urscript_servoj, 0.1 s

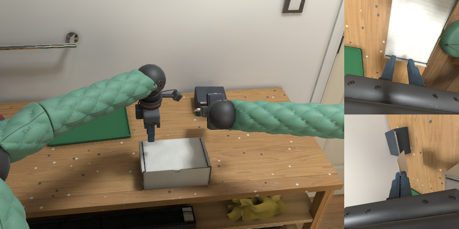R joints 126 34 -123 102 -124 56 -2, 944 -142 178, 84 -4 -54, -54 2 -84, 0. L joints 121 25 -114 84 118 -83 -38, 859 67 157, 2 0 -100, -100 0 -2, 28. Torso joints 460. Base. Camera -47 155 952, 78 -13 -62, -14 -99 3
servoj([2.2001, 0.5882, -2.1514, 1.7888, -2.1716, 0.9692, -0.0427]) # right
rq_move(255) # right
servoj([2.1142, 0.4353, -1.9895, 1.4724, 2.0548, -1.4506, -0.6670]) # left
rq_move(191) # left
set_torso([0.460])
set_base([0.000, 0.000, 0.0000])

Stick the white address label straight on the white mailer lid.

servoj([2.2370, 0.6031, -2.1393, 1.9080, -2.1823, 1.0274, 0.0176]) # right
servoj([2.1146, 0.4350, -1.9893, 1.4715, 2.0550, -1.4514, -0.6673]) # left
set_base([0.000, 0.000, -0.0003])
